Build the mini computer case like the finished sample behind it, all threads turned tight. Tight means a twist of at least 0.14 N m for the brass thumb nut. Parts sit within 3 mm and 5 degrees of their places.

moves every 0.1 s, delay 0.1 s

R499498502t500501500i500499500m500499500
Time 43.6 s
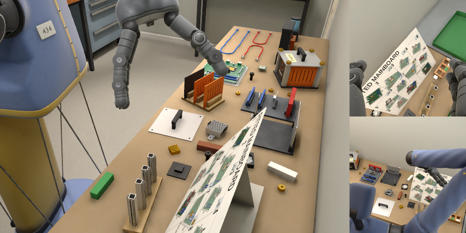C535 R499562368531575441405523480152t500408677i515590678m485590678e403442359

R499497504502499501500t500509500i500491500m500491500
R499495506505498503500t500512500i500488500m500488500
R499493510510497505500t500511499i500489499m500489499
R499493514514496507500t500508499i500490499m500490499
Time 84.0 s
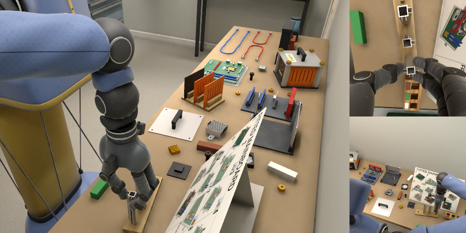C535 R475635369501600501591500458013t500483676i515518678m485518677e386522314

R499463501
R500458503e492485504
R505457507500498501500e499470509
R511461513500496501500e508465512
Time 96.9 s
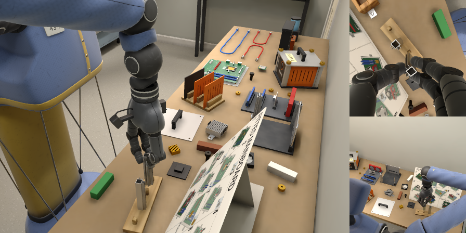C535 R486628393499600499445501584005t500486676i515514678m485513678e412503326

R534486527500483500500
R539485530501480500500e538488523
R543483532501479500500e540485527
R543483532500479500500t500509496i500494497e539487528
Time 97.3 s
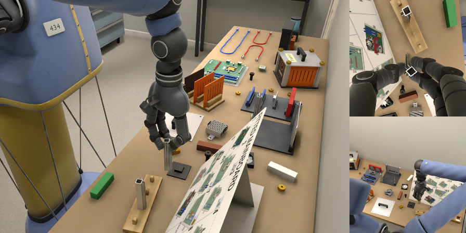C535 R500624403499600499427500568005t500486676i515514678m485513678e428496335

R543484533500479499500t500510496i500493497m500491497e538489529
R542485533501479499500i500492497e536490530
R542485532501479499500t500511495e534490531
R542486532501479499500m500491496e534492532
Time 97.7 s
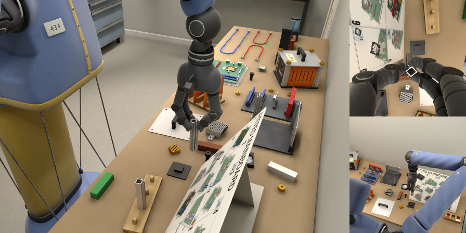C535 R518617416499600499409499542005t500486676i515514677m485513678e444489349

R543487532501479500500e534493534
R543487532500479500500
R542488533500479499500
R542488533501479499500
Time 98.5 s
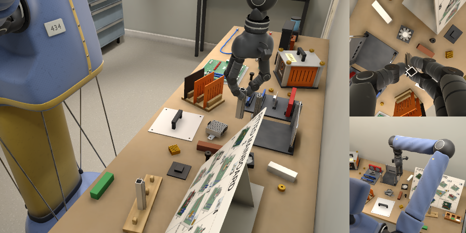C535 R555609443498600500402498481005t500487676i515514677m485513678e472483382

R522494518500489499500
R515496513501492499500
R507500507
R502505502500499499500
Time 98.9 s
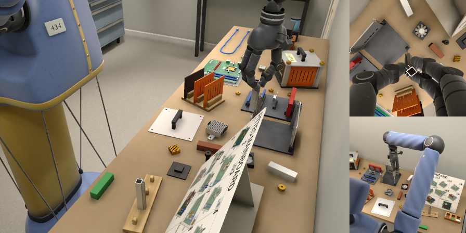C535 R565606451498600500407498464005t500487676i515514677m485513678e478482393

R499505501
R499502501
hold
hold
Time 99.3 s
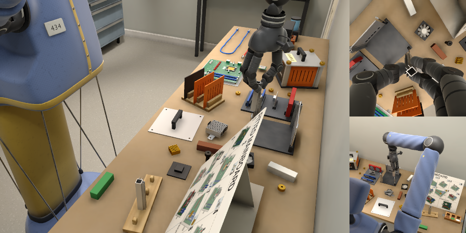C535 R566608451499600500407499463005t500487676i515514677m485513678e479483393

hold
R500502502498498501500
R500506502497496502500
R500509503
R500512502
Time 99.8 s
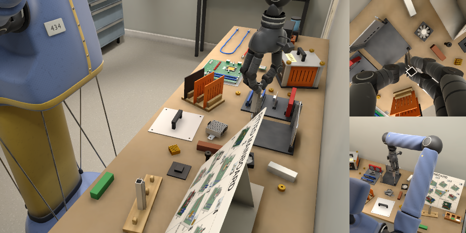C535 R566610451497600498408497461005t500487676i515514677m485513678e480483396

R500520500
R499529500
R499537501e514523500
R500540502
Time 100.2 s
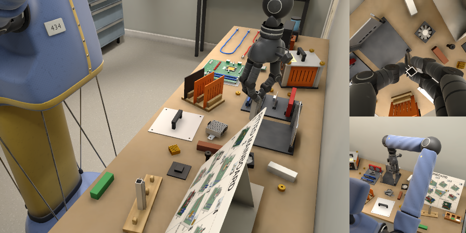C535 R566619451497600498408496460005t500487676i515514677m485513678e483489395

R500534502
R499526501
R499518501
R499516501
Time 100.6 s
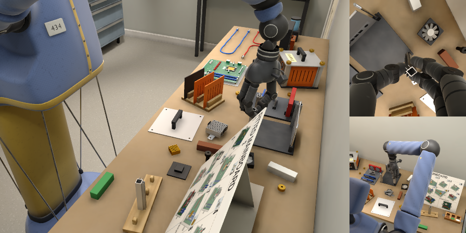C535 R566633451497600498408496460005t500487676i515514677m485513678e488497395

R499513501
R500509501
hold
Rt500510496i500491496
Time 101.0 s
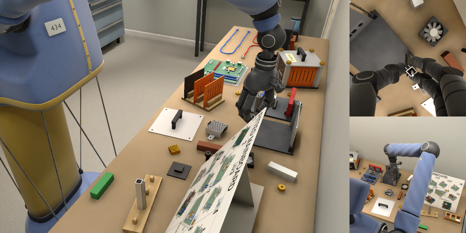C535 R566640451497600498408496460004t500487676i515514677m485513678e490501395

hold
R499500501
Rt500507498i500494498m500493498
Rt500502499i500498499m500498499
Rt500499500i500501500m500501500
Rt500498500i500502500m500502500
Rt500497500i500503500m500503500
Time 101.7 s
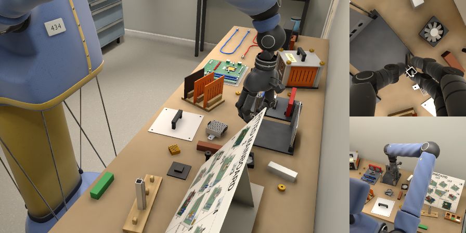C535 R566640451497600498408497460006t500486676i515515677m485514678e490501394

Rt500496500i500504500m500504500
Rt500493500i500507500m500508500
Ri500505501m500506500
hold
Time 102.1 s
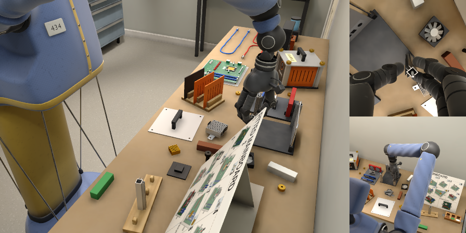C535 R566640451497600498408496460016t500481676i515519677m485519678e490501394

Rm500501500
hold
R500494501
R500488502
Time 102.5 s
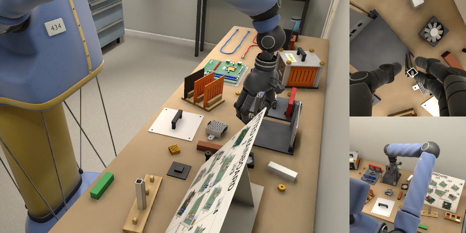C535 R566640451497600498408496460023t500477676i515523678m485522678e490501394

R499480502
R498475501
R494475496500500498500e489484495
R487481491500499495500
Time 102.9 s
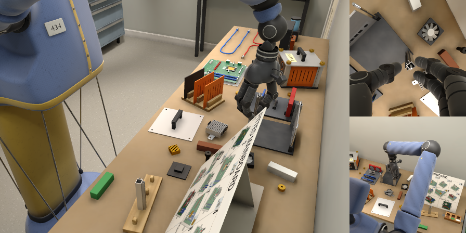C535 R566631451498600498408497460023t500477676i515523678m485522678e488497394

R480486485500499492500
R473489480499499489500
R466492475499499486500
R460495472499498484500
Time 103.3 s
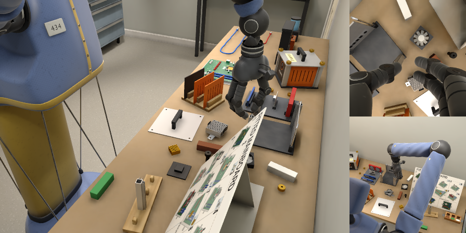C535 R557626443511599497409509459023t500477676i515522678m485522678e477490383

R457496469498498485500e454493452
R458497469497498487500e457494459
R460498471497498489500e459497463
R459499470497499492500e460503462
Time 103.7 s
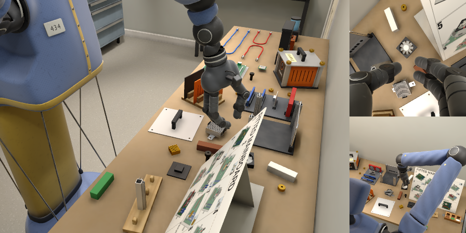C535 R540625430533594495415527455023t500477676i515522678m485522678e458486363

R459499469496499495500e461518457
R459499468496499498500e461531452
R460500468497499502500e462531457
R460500468497499505500e463518468
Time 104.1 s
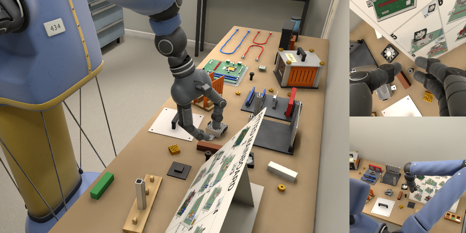C535 R523625416539592492418531453023t500477676i515522678m485522678e441492345

R460501470497499508500
R461500470498499510500e463516475
R462500470500499512500e461525472
R461501467501499514500e462521476
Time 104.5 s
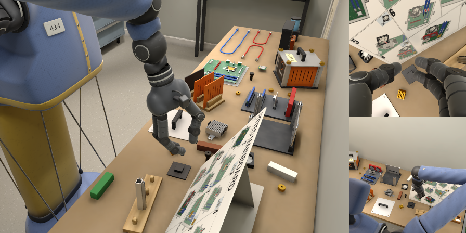C535 R506625402530595490416521450023t500477676i515522678m485522678e424498333

R461502467503499515500e463513482
R463502469504499515500
R468502474504499513500
R472503478503499511500
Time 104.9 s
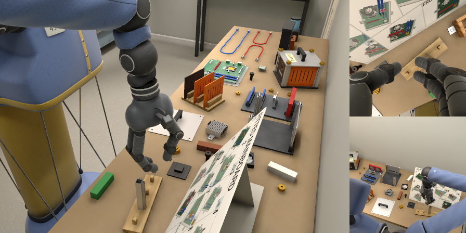C535 R490627388511599495414507449023t500477676i515522678m485522678e408505324

R479505483502500509500
R486506488502500507500
R493504495
R497502499e498501499
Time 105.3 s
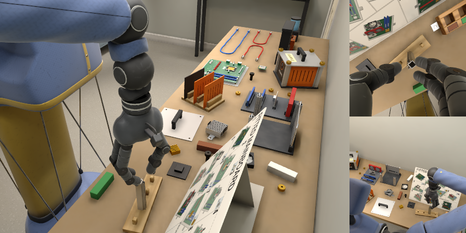C535 R482629381500600499414500449023t500477676i515522678m485522678e400509320

hold
hold
hold
hold
R499507502500500499500
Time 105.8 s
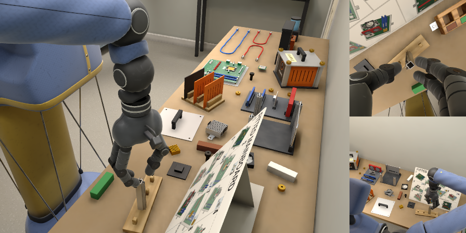C535 R481630381500600499414499449023t500477676i515522678m485522678e400509321

R499515502
R499518502500500499500
R500516501t500504500i500495500m500496500
R499510501m500495500
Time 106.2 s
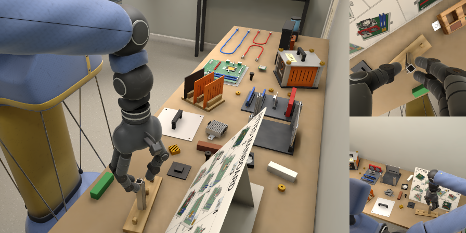C535 R481635381500600499414500449023t500477676i515522678m485522678e401512320

Rt500504500i500494500m500495500
Rt500504500i500494500m500495500
Rt500504500i500494500m500495500
Rt500504500i500494500m500495500
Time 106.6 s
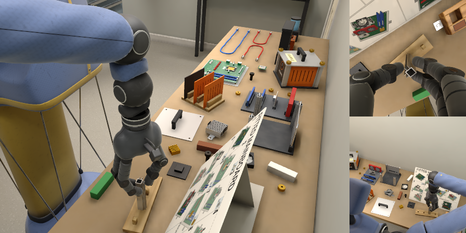C535 R481638381501600499414500449012t500482676i515516678m485517678e402513319

Rt500502500i500494500m500495500
Rt500502499i500498499m500498499
Rt500507497i500496497m500496497
Rt500511495i500493496m500493496
